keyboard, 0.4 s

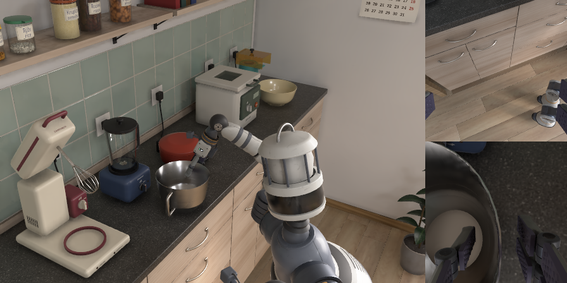R -65 941 1504, -44 90 2, 32 14 94, 45. L 26 773 648, -40 78 48, 79 3 61, 120. Camera 1043, 1 48 88, 100 -2 0

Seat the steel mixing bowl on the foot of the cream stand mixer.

R> a1 x38
